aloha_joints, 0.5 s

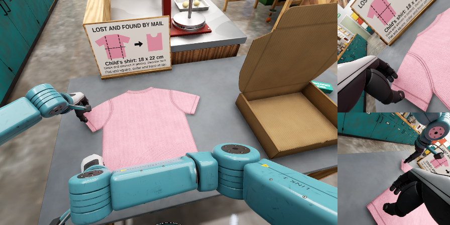R joints 52 -14 -92 97 12 -93 71, 289 195 55, 0 0 -100, 86 51 0, 35, tips 15 22 124, 21 72 126, 4 72 125. L joints 45 53 -52 100 30 -65 57, 538 326 37, 0 0 -100, -98 -21 0, 35, tips 15 -22 124, 21 -72 126, 4 -72 125. Torso joints 308. Base. Head 0 52. Camera 143 0 556, 62 0 -79, 0 -100 0
[0.778, 0.927, -0.915, 1.754, 0.522, -1.141, 1.002, 0.37, 0.015, -0.022, 0.124, 0.021, -0.072, 0.126, 0.004, -0.072, 0.125, 0.915, -0.243, -1.606, 1.700, 0.204, -1.622, 1.244, 0.37, 0.015, 0.022, 0.124, 0.021, 0.072, 0.126, 0.004, 0.072, 0.125, 0.308, 0.000, 0.000, 0.000, 0.001, 0.908]

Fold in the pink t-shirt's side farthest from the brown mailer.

[0.774, 0.925, -0.916, 1.750, 0.516, -1.136, 1.005, 0.37, 0.015, -0.022, 0.124, 0.021, -0.072, 0.126, 0.004, -0.072, 0.125, 0.837, -0.233, -1.607, 1.664, 0.130, -1.581, 1.212, 0.37, 0.015, 0.022, 0.124, 0.021, 0.072, 0.126, 0.004, 0.072, 0.126, 0.308, 0.000, 0.000, 0.000, 0.001, 0.908]
